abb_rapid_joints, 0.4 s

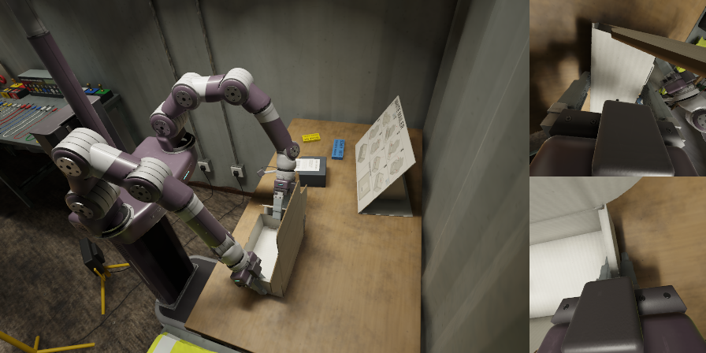R joints -9 21 86 52 -136 9 146, 484 -146 26, 46 -4 -89, -3 -100 2, 15. L joints 6 48 25 84 56 44 -55, 474 106 101, -1 -58 -82, 0 -82 58, 94. Torso joints 775. Base. Camera 754 -542 928, -33 66 -67, 93 33 -13
T_ROB_R: MoveAbsJ [-8.9,21.0,86.4,52.2,-136.4,8.8,145.6], vmax, fine, tool0;
T_ROB_R: g_MoveTo 14.5;
T_ROB_L: MoveAbsJ [6.2,47.8,24.9,84.0,55.9,43.6,-54.5], vmax, fine, tool0;
T_ROB_L: g_MoveTo 94.0;
Set_torso [775.2];
Set_base [0.0,0.0,0.0];

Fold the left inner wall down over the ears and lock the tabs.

T_ROB_R: MoveAbsJ [-9.3,21.1,89.4,49.1,-137.9,10.0,147.0], vmax, fine, tool0;
T_ROB_R: g_MoveTo 12.3;
T_ROB_L: MoveAbsJ [7.0,51.4,25.0,80.0,62.0,52.9,-58.8], vmax, fine, tool0;
T_ROB_L: g_MoveTo 83.7;
Set_base [-0.1,0.0,0.0];
